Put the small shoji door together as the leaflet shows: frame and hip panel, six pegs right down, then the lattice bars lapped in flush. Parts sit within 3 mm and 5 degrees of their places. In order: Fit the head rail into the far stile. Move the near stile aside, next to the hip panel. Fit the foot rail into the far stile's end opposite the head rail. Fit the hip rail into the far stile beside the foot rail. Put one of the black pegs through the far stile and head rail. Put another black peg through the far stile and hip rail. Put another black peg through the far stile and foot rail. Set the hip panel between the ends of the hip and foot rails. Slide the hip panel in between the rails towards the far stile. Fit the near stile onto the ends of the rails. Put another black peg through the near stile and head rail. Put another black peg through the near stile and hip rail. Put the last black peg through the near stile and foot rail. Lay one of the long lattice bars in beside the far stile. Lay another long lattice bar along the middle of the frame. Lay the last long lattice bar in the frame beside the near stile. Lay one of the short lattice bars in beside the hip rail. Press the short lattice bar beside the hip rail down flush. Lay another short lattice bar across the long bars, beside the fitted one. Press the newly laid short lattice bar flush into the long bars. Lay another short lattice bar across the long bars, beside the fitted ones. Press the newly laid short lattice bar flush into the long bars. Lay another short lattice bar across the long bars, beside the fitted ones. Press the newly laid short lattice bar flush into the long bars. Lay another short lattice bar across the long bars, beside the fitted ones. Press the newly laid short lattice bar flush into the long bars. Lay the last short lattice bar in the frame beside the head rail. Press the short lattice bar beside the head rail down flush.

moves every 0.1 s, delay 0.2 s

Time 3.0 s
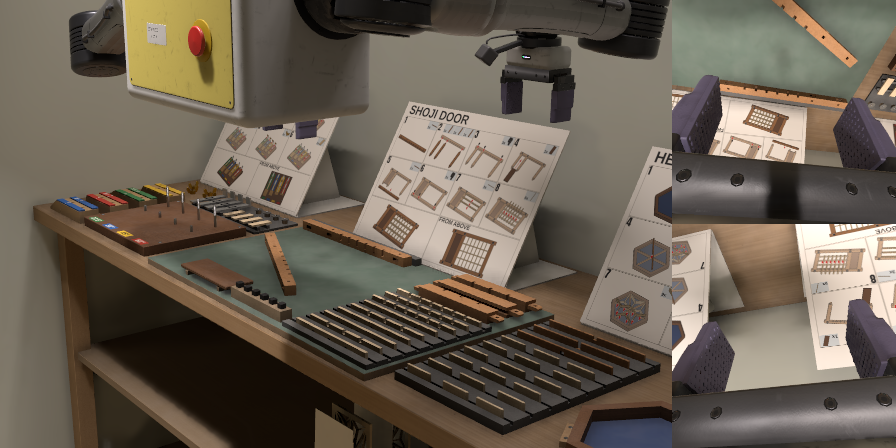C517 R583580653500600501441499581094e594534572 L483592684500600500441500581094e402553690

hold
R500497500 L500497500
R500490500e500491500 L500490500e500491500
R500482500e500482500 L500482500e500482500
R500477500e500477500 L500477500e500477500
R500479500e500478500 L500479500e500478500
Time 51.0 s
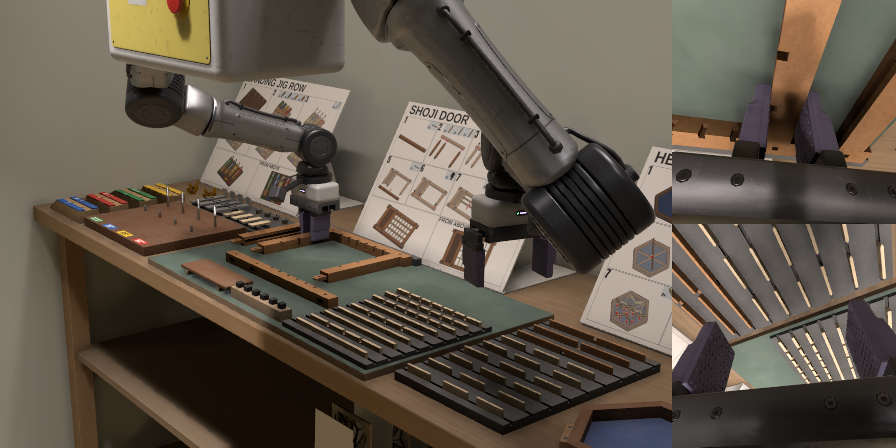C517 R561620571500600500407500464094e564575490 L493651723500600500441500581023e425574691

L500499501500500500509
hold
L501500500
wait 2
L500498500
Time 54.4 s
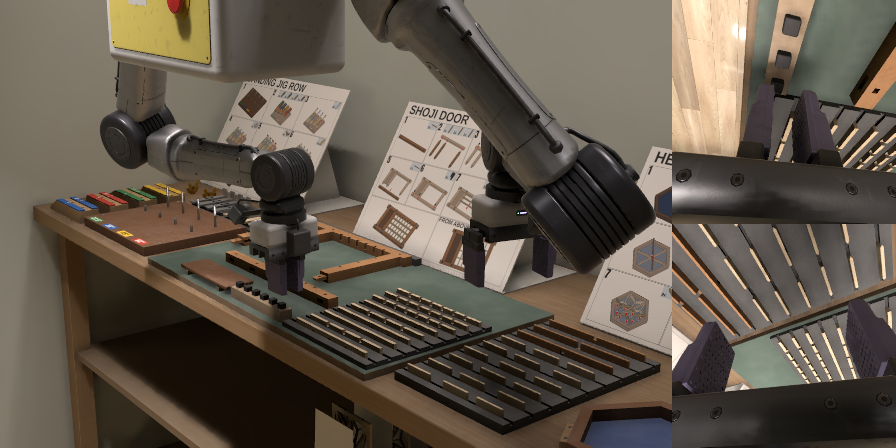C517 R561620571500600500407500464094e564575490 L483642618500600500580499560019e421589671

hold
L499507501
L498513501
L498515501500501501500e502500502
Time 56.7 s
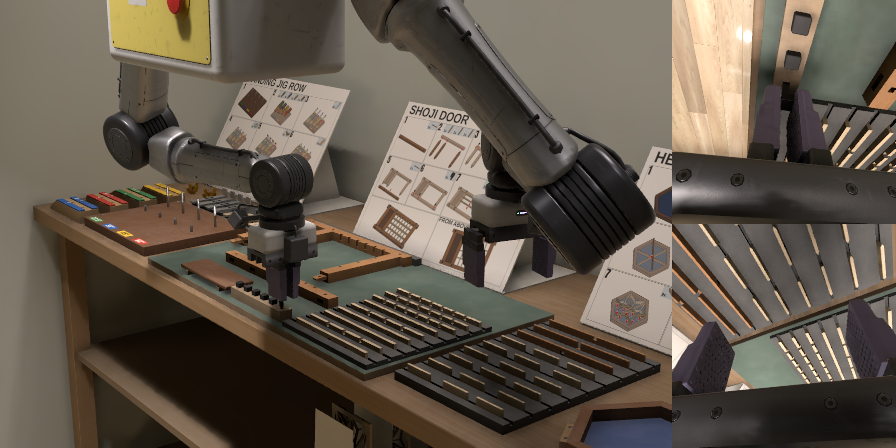C517 R561620571500600500407500464094e564575489 L483641618500600500581500559010e422588672

L530489541
L533491545
L533493546
L533496546
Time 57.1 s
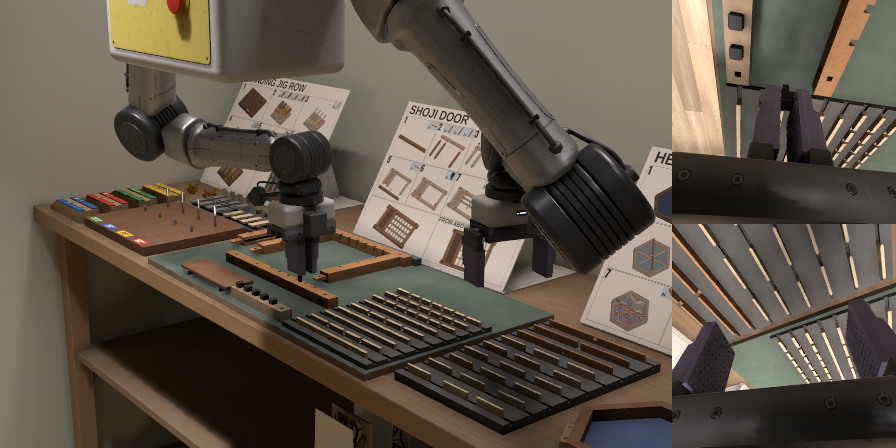C517 R561620571500600500407500464094e564575489 L493635632500600500581500559010e428584681

L534498547
L534500546
L534501546
L533502545500500499500
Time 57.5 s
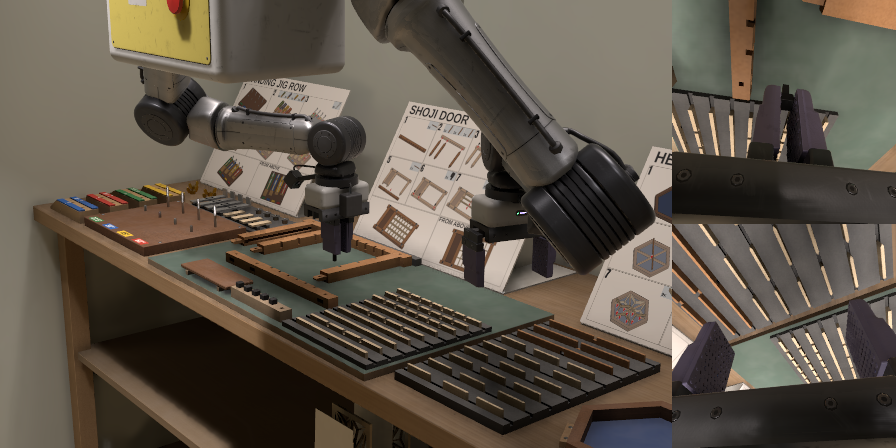C517 R561620571500600500407500464094e564575489 L507634652499600500581500559010e435579688

L533503545
L531506544
L530509542
L528511538
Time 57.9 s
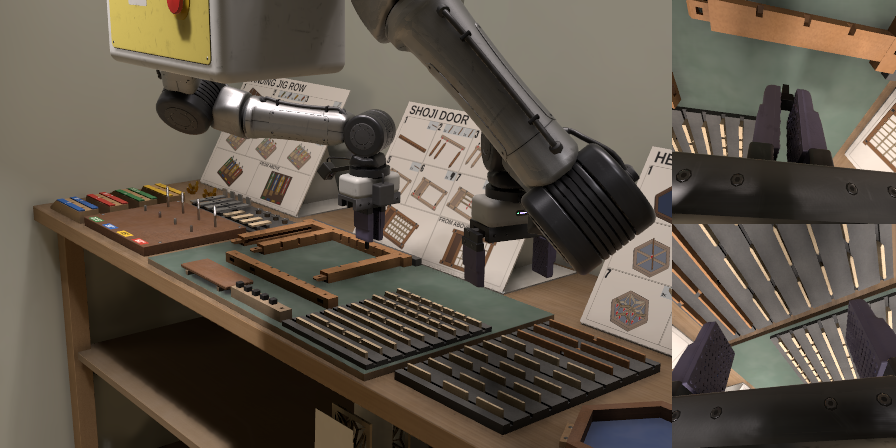C517 R561620571500600500407500464094e564575489 L521635671500600500581500559010e444576691

L524512533
L516511522
L507509511
L502505503
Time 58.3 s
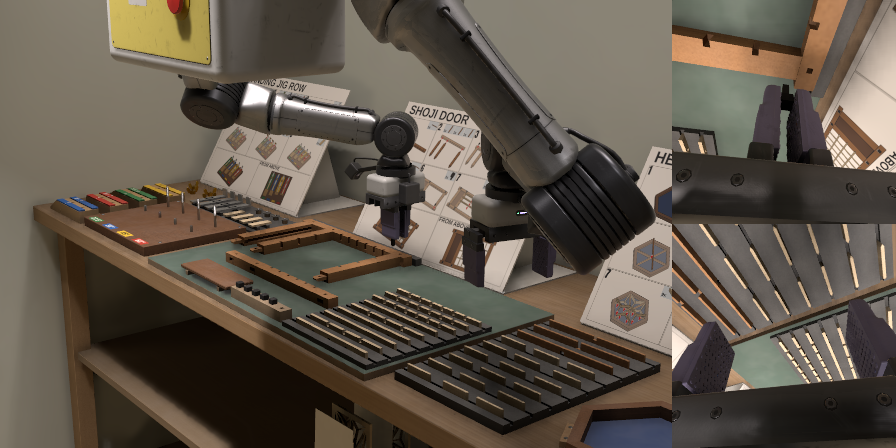C517 R561620571500600500407500464094e564575489 L531640686500600500581500559010e453575691

hold
L500500500
hold
L499501500
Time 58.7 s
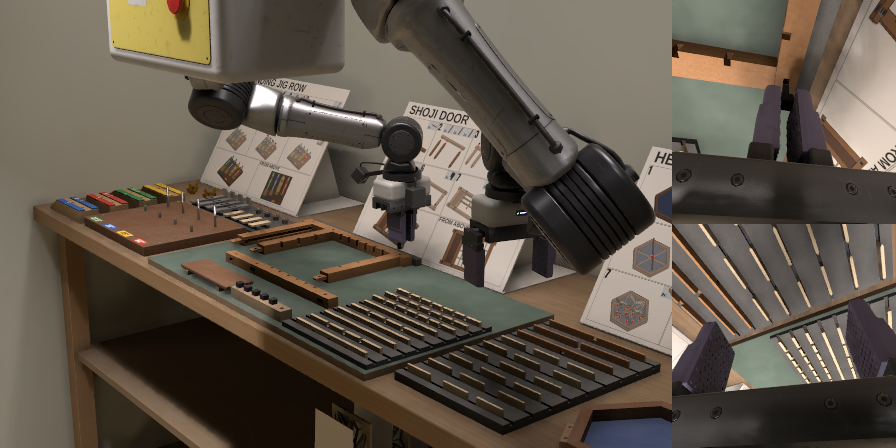C517 R561620571500600500407500464094e564575490 L533641687500600500581500559010e453575691

L500503500
L501505500
L501506499
L501506499
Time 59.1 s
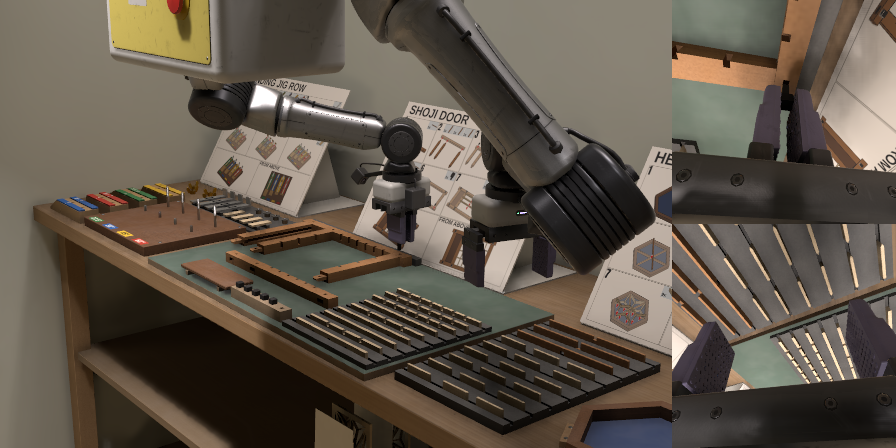C517 R561620571500600500407500464094e564575489 L533642687500600500581500559010e454575690

L500505500
L500505500
L500505500
L500505499
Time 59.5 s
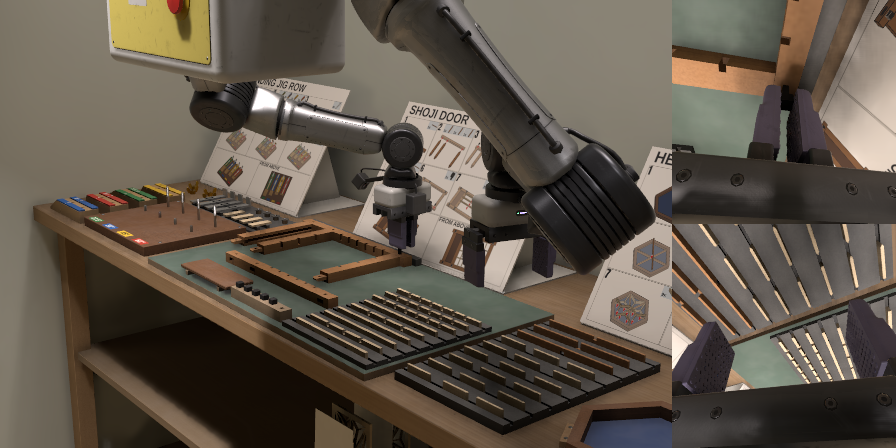C517 R561620571500600500407500464094e564575489 L533645687500600500581500559010e454576689

L500505500
L500506500
L500506500
L500504500
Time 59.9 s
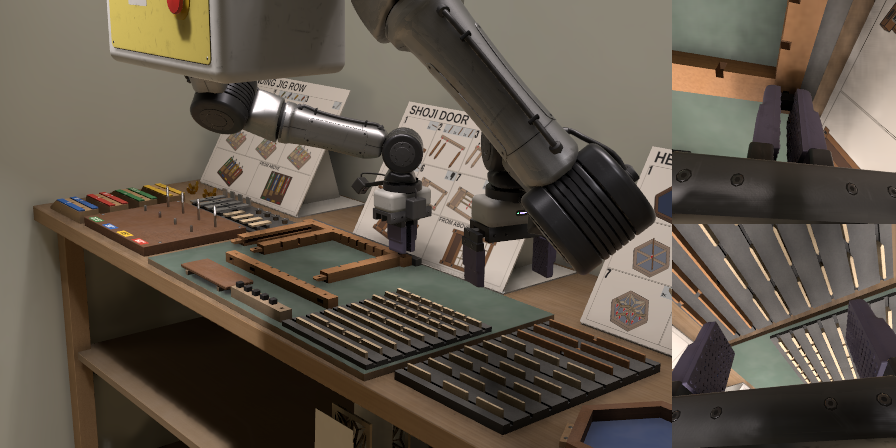C517 R561620571500600500407500464094e564575489 L533647687500600500581500559010e455577689

hold
hold
L500500500
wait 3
L500500500500500500510
L500500500500500500509
hold
hold
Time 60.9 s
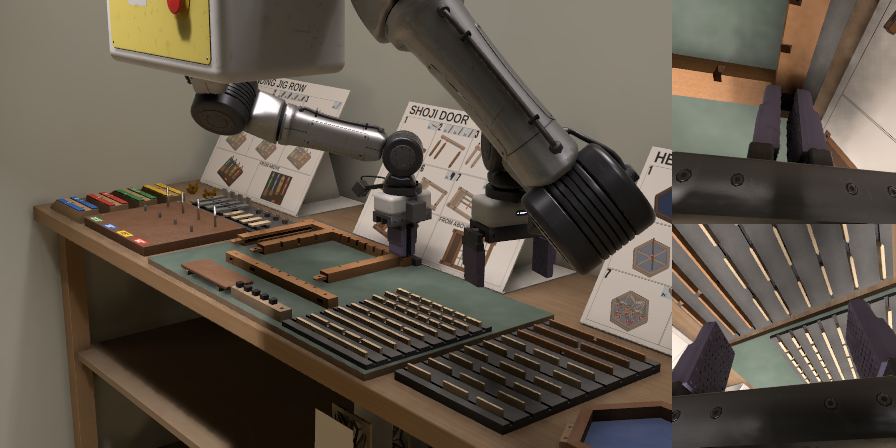C517 R561620571500600500407500464094e564575489 L533648687500600500581500559010e455577688

hold
hold
L500499500
L500495500
L498490499
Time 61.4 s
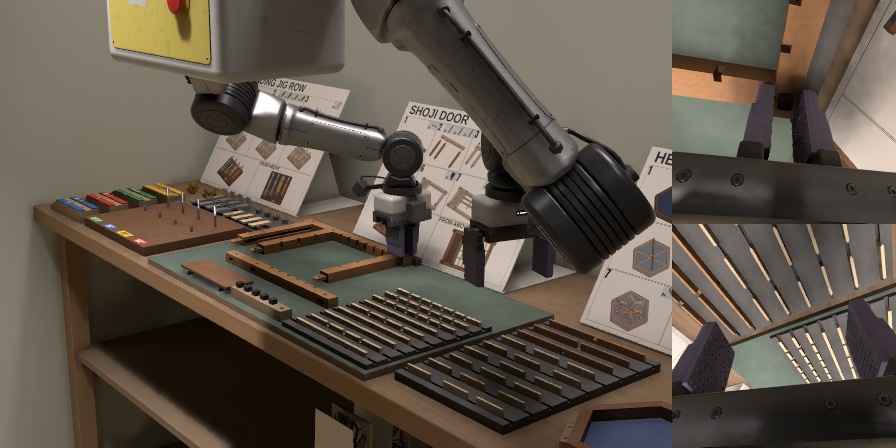C517 R561620571500600500407500464094e564575489 L533648687500600500581500559019e455577688

L491485490
L482483478
L472485466
L465488459
